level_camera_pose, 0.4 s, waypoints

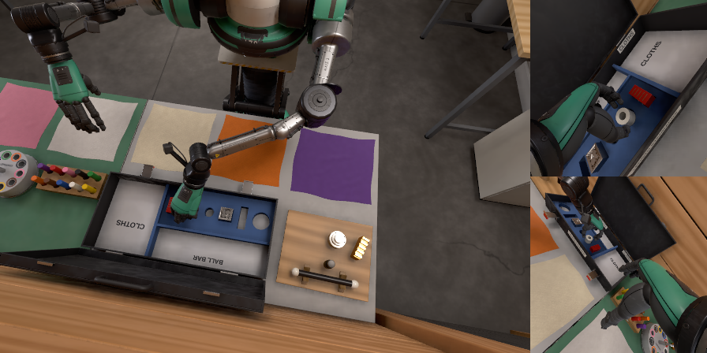R -444 627 425, 0 100 0, 27 0 -96, 96, tips 15 -12 123, 21 106 124, 4 106 125, -13 107 122, -28 104 102. L -224 820 202, 1 100 -1, 54 0 84, 44, tips 15 -17 124, 24 -76 125, 7 -76 125, -10 -41 65, -22 -39 59. Base. Camera 1687, 1 94 35, 100 -1 0
R389657356500600500527500404096t500500500i500500500m500500500r500500500l500500500 L444705300501600499554500584044t500500500i500500500m500500500r500500500l500500500 B500500500

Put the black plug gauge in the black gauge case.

L455693297501600499553500585042t500499500i499501500r500501500l501500500
